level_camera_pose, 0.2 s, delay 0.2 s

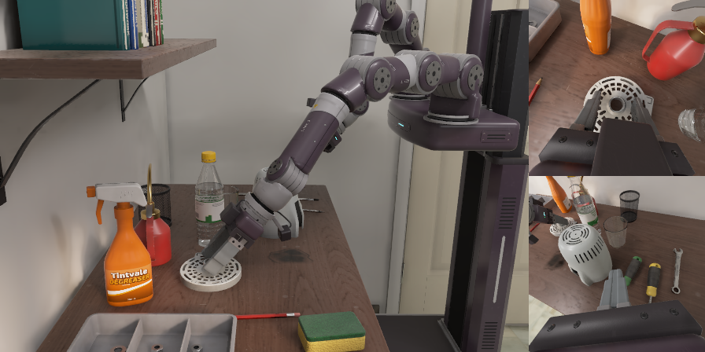R 87 341 1312, -69 63 -34, -49 -7 87, 0. L -102 446 935, -66 74 -11, -17 0 98, 56. Camera 1246, 0 28 96, 100 -1 0
R522585578431563466451493587000 L474611484434574489483500598056

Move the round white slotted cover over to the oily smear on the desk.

L474612484434574488483500598019
